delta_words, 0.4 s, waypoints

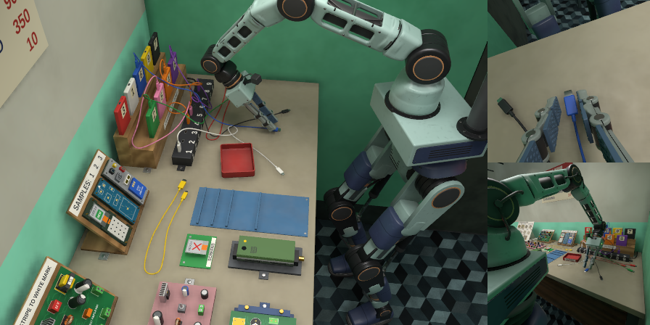R 88 1010 1195, 63 77 -12, -20 1 -98, 26. Base. Camera 1044, 0 71 71, 100 0 0

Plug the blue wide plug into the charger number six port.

R down 14 tipaway 0 B500500500
